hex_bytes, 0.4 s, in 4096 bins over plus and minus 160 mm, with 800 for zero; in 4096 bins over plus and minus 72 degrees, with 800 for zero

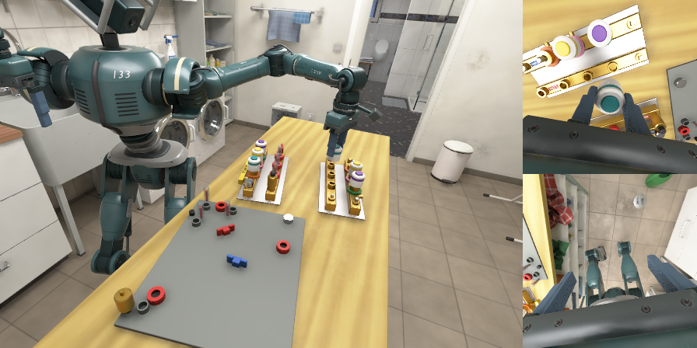R -508 231 550, 0 100 0, -100 0 5, 110. L 247 356 739, -1 100 0, -71 -1 -71, 39. Base. Camera 1383, 3 52 85, 100 -6 0

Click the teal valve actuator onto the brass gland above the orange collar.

80080080080080080000083F375839800800800FFF800800800
